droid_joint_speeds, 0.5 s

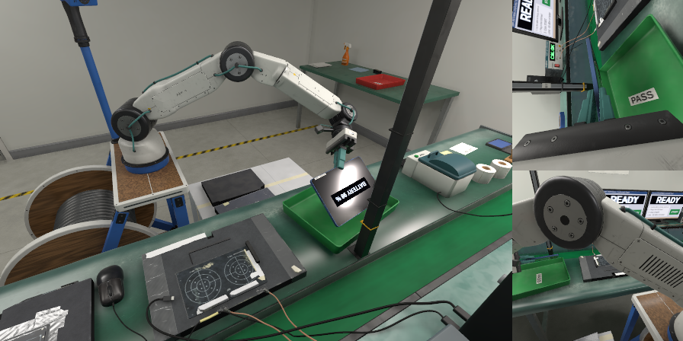R joints 25 57 65 -60 88 8, 801 -508 923, -58 -68 -44, -9 60 -80, 8. Camera 233 -1031 1394, 37 74 -56, 89 -45 0

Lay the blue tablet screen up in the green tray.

[-0.01, 0.06, -0.11, 0.00, 0.02, -0.06, 1.00]
